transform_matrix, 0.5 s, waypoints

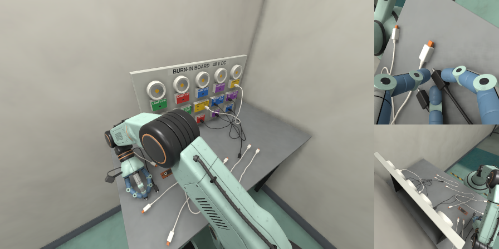R 349 199 817, -75 -8 -65, 65 6 -76, 18, tips 0 -18 145, 15 7 145, -15 7 145. Base. Head -31 39. Camera 74 165 1344, 66 -41 -63, -52 -85 0
matrix: -0.101 0.648 -0.755 0.349 0.995 0.065 -0.077 0.199 -0.001 -0.759 -0.652 0.817; gripper: 0.018; thumb: 0.000 -0.018 0.145; index: 0.015 0.007 0.145; middle: -0.015 0.007 0.145
base: 0.000 0.000 0.000
head: -0.549 0.679

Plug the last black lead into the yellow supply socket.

matrix: -0.101 0.649 -0.755 0.349 0.995 0.064 -0.078 0.199 -0.002 -0.758 -0.652 0.813; gripper: 0.000; thumb: 0.000 -0.009 0.143; index: 0.004 0.002 0.140; middle: -0.003 0.001 0.139
head: -0.548 0.680
